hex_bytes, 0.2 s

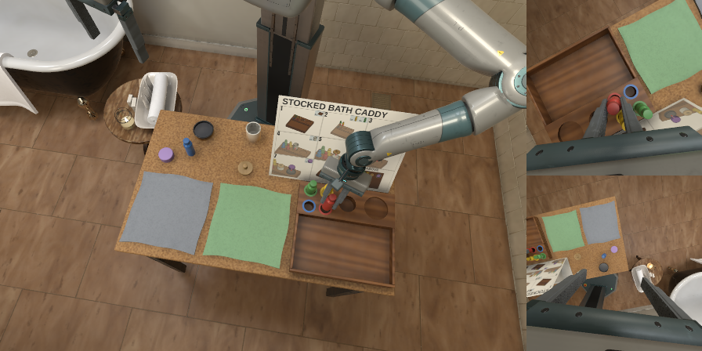R -316 557 548, 0 100 0, -87 0 49, 128. L 221 949 308, -12 97 -21, -88 0 48, 29. Base. Camera 1858, 1 92 38, 100 -2 0

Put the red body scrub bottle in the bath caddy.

8008008008008008000007E97FD87B800800800FFF800800800
